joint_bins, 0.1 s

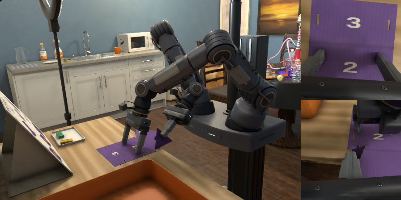R joints -32 49 20 121 61 -61 134, 449 68 53, 81 11 -58, 14 -99 0, 0. L joints -11 53 23 89 113 -49 69, 565 3 16, 38 0 -92, -1 -100 0, 100. Torso joints 480. Base. Camera 1005 839 473, -52 -81 -28, -83 56 -6

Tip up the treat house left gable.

132 129 126 131 121 128 132 0 128 128 128 128 128 128 128 232 128 128 128 128
